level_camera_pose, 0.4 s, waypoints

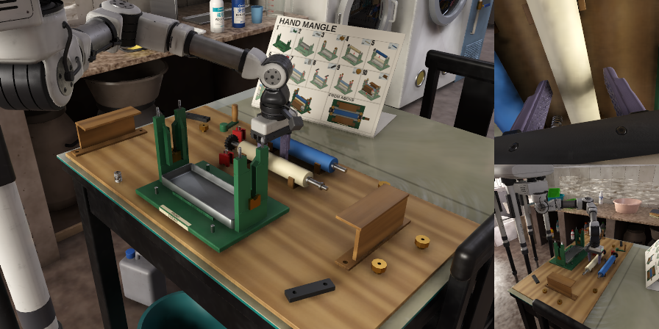R 63 565 1020, 0 100 1, -73 1 -69, 62. Base. Camera 609, 0 49 87, 100 0 0
R516641505500600501427501431062 B500500500

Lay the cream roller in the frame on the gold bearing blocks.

R516643505500600501427501431022
